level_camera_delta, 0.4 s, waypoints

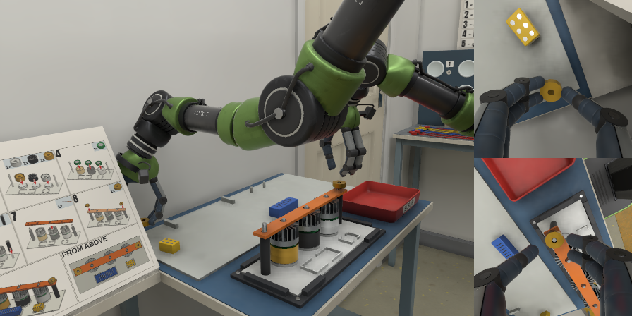R 221 234 836, 0 100 0, 42 0 -91, 36, tips 0 -27 145, 12 25 146, -12 26 146. L -218 323 790, 1 100 0, -95 1 -32, 21, tips 0 19 145, 12 -19 146, -12 -19 146. Base. Camera 375, -1 24 97, 100 4 0

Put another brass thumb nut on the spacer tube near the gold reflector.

R500391500500500500499t500500500i500500500m500500500 L500391500500500500485t500491497i500509497m500507498 B500500500
